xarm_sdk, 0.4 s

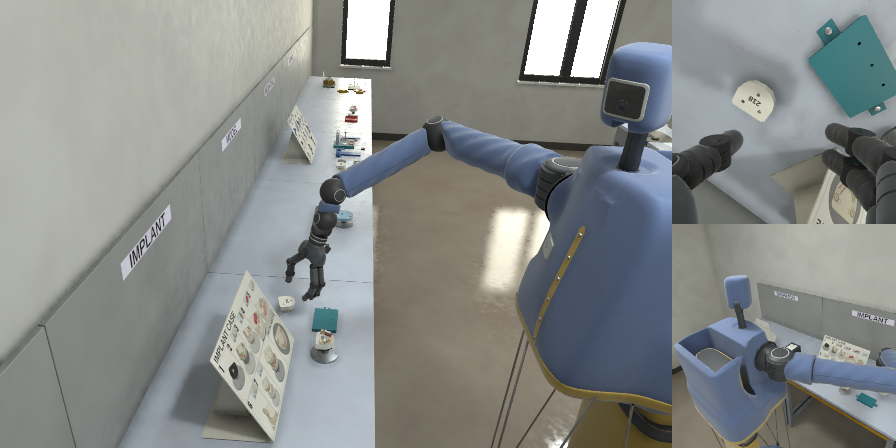R 783 -481 126, 31 11 -94, -71 69 -15, 85, tips 0 -55 176, 15 53 178, -15 53 178. Base. Camera 607 1045 1139, 3 -89 -45, -100 -6 4
arm.set_servo_cartesian([783.5, -481.2, 125.8, -170.9, 17.0, -131.5])
arm.set_gripper_position(473)
arm.move_thumb(0.0, -54.7, 176.2)
arm.move_index(15.2, 52.6, 177.9)
arm.move_middle(-15.2, 52.6, 178.1)
base.move(0.0, 0.0, 0.0)

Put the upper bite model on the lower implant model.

arm.set_servo_cartesian([831.5, -519.5, 111.0, -178.5, 23.6, -159.5])
arm.set_gripper_position(475)
arm.move_thumb(0.0, -54.7, 176.0)
arm.move_index(15.2, 53.3, 177.9)
arm.move_middle(-15.2, 53.1, 178.1)
